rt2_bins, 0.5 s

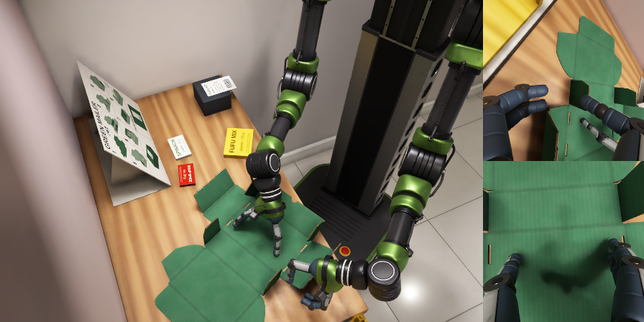R 580 -13 19, 43 -3 -90, 0 -100 4, 126, tips 0 -75 146, 12 74 147, -12 73 147. L 665 185 90, 44 -43 -79, -1 -88 47, 43, tips 0 31 130, 12 -29 131, -12 -30 131. Base. Camera 1060 364 1158, -46 -41 -79, -66 75 -1

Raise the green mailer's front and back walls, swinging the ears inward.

0 128 128 128 128 128 128 20 128 128 128 128 128 128 128 129 128 173 68 113 108 115 136 163 128 128 128 128 128 128 128 128 128 128 128 128
